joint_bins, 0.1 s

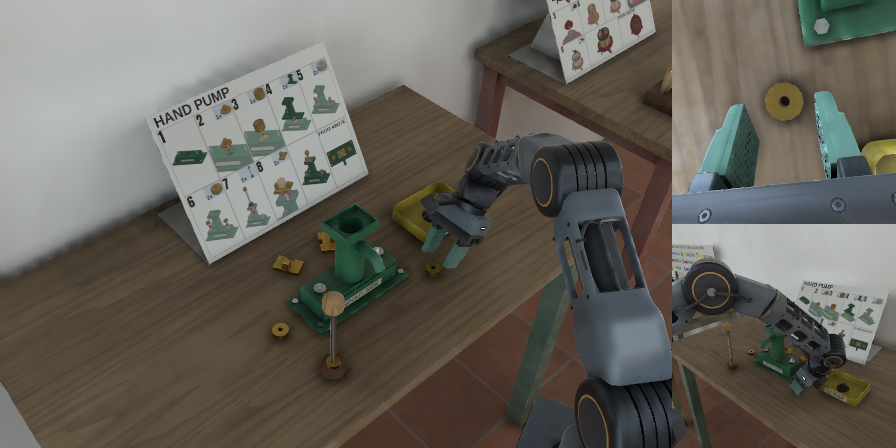R joints 53 55 77 30 69 -138, 430 -348 42, 21 50 -84, 93 -37 1, 44. Torso joints 484. Camera 161 577 1009, 34 -64 -69, -88 -47 0

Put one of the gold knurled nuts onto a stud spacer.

127 128 130 128 126 129 118 128
